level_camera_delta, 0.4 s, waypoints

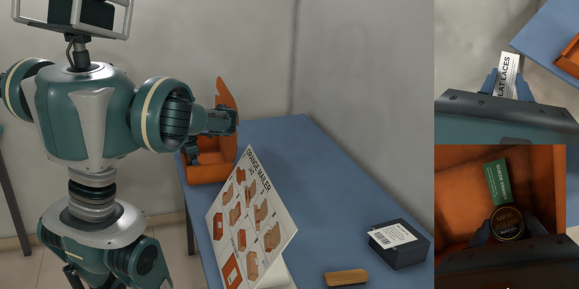R -101 833 1385, 16 99 4, 17 1 -99, 70. L -389 657 1591, 31 71 63, 65 33 -68, 38. Base. Camera 1649, -1 47 88, 100 2 0

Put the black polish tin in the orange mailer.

R500514500500500500494 L500500500500500500494 B500500500
